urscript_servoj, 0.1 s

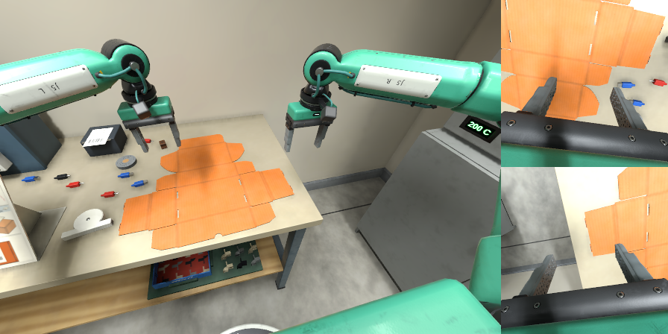R joints 111 54 -101 109 -75 91 -127, 542 -271 184, -1 3 -100, -1 100 3, 83. L joints 105 30 -94 90 -76 92 -119, 619 113 197, 0 -4 -100, -2 100 -4, 76. Torso joints 481. Base. Camera 136 -20 527, 71 -17 -69, -23 -97 0
servoj([1.9433, 0.9433, -1.7681, 1.9023, -1.3164, 1.5824, -2.2151]) # right
rq_move(63) # right
servoj([1.8251, 0.5235, -1.6333, 1.5766, -1.3334, 1.6002, -2.0701]) # left
rq_move(79) # left
set_torso([0.481])
set_base([0.000, 0.000, 0.0000])

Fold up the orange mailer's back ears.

servoj([1.8884, 0.8275, -1.7776, 1.7903, -1.3325, 1.5190, -2.2274]) # right
rq_move(88) # right
servoj([1.7680, 0.5891, -1.6533, 1.5768, -1.3804, 1.5471, -2.1324]) # left
rq_move(107) # left
set_base([0.000, 0.000, 0.0003])
